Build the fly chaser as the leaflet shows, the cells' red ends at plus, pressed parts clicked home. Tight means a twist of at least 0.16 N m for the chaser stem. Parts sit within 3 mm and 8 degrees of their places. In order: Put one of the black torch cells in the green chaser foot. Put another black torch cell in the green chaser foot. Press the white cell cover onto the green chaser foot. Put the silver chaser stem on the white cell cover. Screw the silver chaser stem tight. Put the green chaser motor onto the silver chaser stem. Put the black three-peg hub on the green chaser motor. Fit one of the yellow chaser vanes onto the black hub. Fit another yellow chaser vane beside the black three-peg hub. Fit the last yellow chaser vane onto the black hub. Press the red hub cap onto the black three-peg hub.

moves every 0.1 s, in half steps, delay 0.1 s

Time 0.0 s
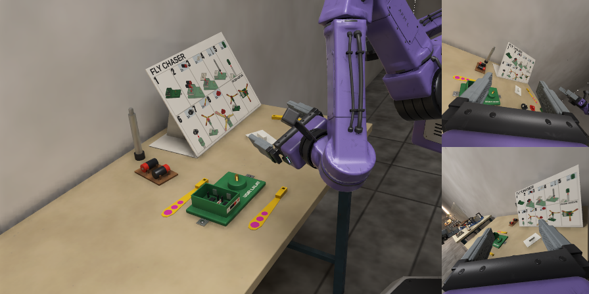C529 R576600571401507488490529595094e709578600 L517597453455507589579457543094e555527453

hold
B500500502
B500500506
B500500512
B500500519
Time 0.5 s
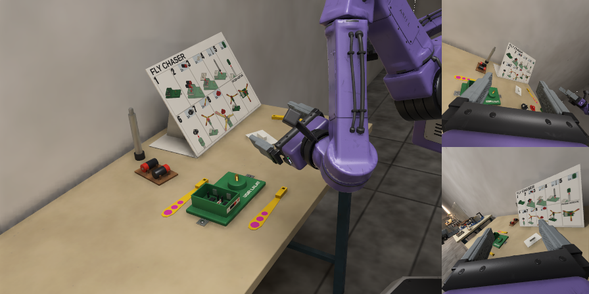C529 R575601570401507487489529595094e708578601 L518597451454507589579457544094e555527452

B500500526
R499500498 L499500498 B501500532
L501500497 B501500537
B500500543
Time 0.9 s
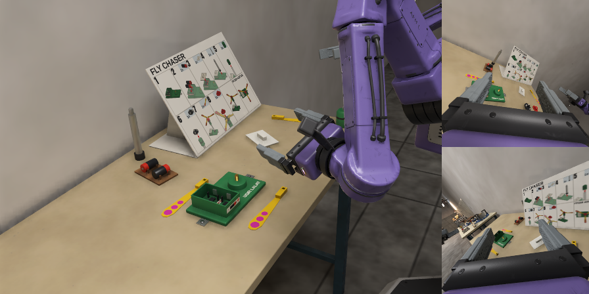C529 R566601562403507477480529594094e695578606 L521597439446507584574457551094e558527443

B500500548
R499498498 B501500553
B501500558
B500500563
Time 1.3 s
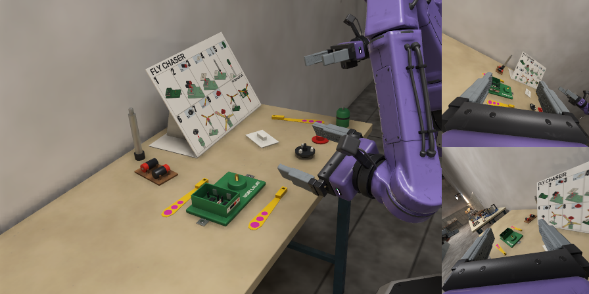C529 R556600550407507465468529590094e681577610 L528597421435507576567457561094e563527432

L500500498 B500500567
B501500571
B501500574
B501500577
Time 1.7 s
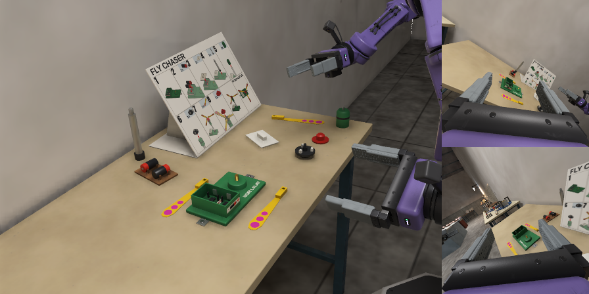C529 R542600526417507444448529580094e646577613 L544597394420507559551457575094e577527411

B501500580
R500500498 B501500583
B501500584
B501500585
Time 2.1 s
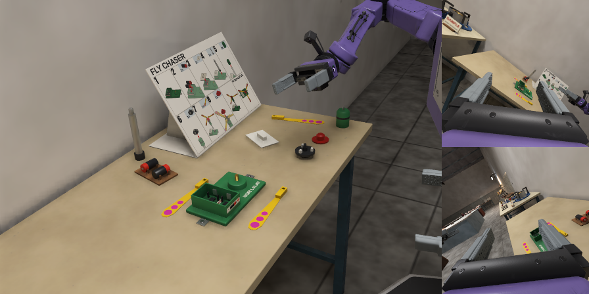C529 R534600502431507428432529568094e622577610 L564597373409507541534457584094e590527399

B501500586
B501500587
B501500587
B501500587
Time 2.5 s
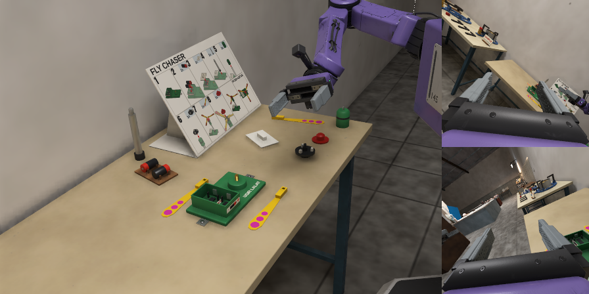C529 R532601467455507411416529545094e581577594 L598597353401507513508457590094e618527384

B501500586
B501500584
B501500582
B501500579
